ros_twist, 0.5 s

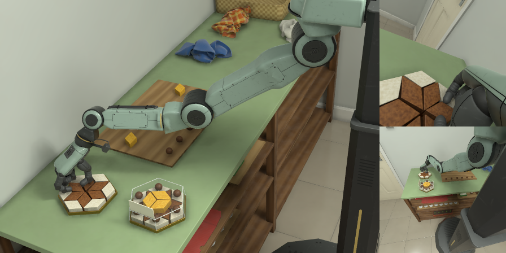R 782 320 804, 0 0 -100, 59 81 0, 15, tips 23 32 129, 23 79 130, 8 54 78, -13 50 69. Base. Camera -228 1336 1996, 39 -72 -58, -90 -42 -8

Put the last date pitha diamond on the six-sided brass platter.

twist: {linear: {x: 0.000, y: 0.000, z: 0.000}, angular: {x: 0.00, y: 0.00, z: 0.00}}
gripper: {position: 0.016}
thumb: {thumb_x: 0.000, thumb_y: -0.008, thumb_z: 0.002}
index: {index_x: 0.000, index_y: 0.009, index_z: 0.002}
middle: {middle_x: 0.000, middle_y: 0.000, middle_z: 0.000}
ring: {ring_x: 0.000, ring_y: 0.000, ring_z: 0.000}
cmd_vel: {linear: {x: 0.000, y: 0.000}, angular: {z: 0.000}}
